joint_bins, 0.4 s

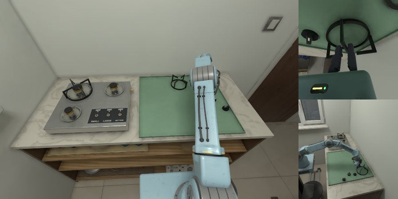R joints 7 65 -23 52 -1 57 8, 768 -234 930, 23 -24 -94, 71 71 -1, 16. Torso joints 554. Base. Camera 20 180 1542, 68 -4 -73, -5 -100 0

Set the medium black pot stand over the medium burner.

128 128 128 129 128 127 128 0 128 128 128 128
